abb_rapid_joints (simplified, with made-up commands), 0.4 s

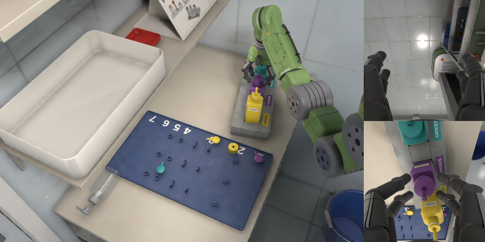R joints 45 23 60 26 126 140 -104, 459 -580 1000, -1 0 -100, -100 -8 1, 44, tips 18 -30 147, 18 30 147, -18 29 146, -18 -30 147. L joints 23 -17 86 42 56 -143 124, 468 359 963, 0 0 -100, 0 -100 0, 126, tips 18 74 147, 18 -74 147, -18 -74 147, -18 74 147. Torso joints 743. Base. Camera 189 321 1873, 37 -52 -77, -86 -51 -7
T_ROB_R: MoveAbsJ [45.3,22.8,59.8,26.3,125.7,140.2,-103.8], v10, fine, tool0;
T_ROB_R: g_MoveTo 43.8;
T_ROB_R: Set_thumb [18.2,-30.1,146.6];
T_ROB_R: Set_index [18.4,29.8,146.9];
T_ROB_R: Set_middle [-18.4,29.3,146.5];
T_ROB_R: Set_ring [-18.4,-29.6,146.6];
T_ROB_L: MoveAbsJ [22.8,-17.3,86.2,41.7,56.3,-143.1,123.5], v10, fine, tool0;
T_ROB_L: g_MoveTo 126.1;
T_ROB_L: Set_thumb [18.4,74.0,146.6];
T_ROB_L: Set_index [18.4,-74.1,146.5];
T_ROB_L: Set_middle [-18.4,-74.1,146.5];
T_ROB_L: Set_ring [-18.4,74.1,146.5];
Set_torso [743.2];
Set_base [0.0,0.0,0.0];

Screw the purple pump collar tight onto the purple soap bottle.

T_ROB_R: MoveAbsJ [45.5,22.4,60.4,25.9,126.5,139.7,-107.3], v10, fine, tool0;
T_ROB_R: g_MoveTo 39.5;
T_ROB_R: Set_thumb [18.2,-27.1,146.6];
T_ROB_R: Set_index [18.4,25.8,146.9];
T_ROB_R: Set_middle [-18.4,26.4,146.5];
T_ROB_R: Set_ring [-18.4,-26.6,146.6];
Set_base [0.0,0.1,0.0];
